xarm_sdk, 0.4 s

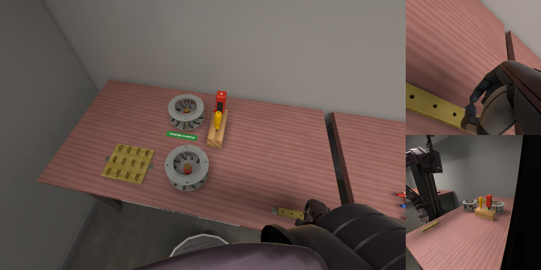R 169 -423 58, 0 0 -100, 79 -62 0, 0, tips 14 29 90, 16 46 92, 6 36 60, -8 34 54, -17 33 49. Base. Head -14 56. Camera 117 -20 799, 54 -13 -83, -23 -97 0
arm.set_servo_cartesian([168.9, -422.5, 58.0, -179.9, -0.1, 51.8])
arm.set_gripper_position(0)
arm.move_thumb(14.4, 29.1, 90.5)
arm.move_index(15.5, 46.3, 91.8)
arm.move_middle(5.7, 36.4, 60.3)
arm.move_ring(-8.0, 34.1, 53.7)
arm.move_little(-17.4, 32.7, 48.5)
base.move(0.0, 0.0, 0.0)
head.move(-13.5, 56.5)

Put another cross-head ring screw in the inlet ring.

arm.set_servo_cartesian([215.2, -349.9, 86.1, -179.7, -0.7, 61.4])
arm.move_thumb(14.5, 31.0, 89.6)
arm.move_index(15.4, 44.6, 91.0)
arm.move_middle(5.6, 36.3, 60.2)
arm.move_ring(-8.1, 34.4, 54.2)
arm.move_little(-17.2, 32.7, 48.5)
base.move(0.2, -0.1, 0.0)
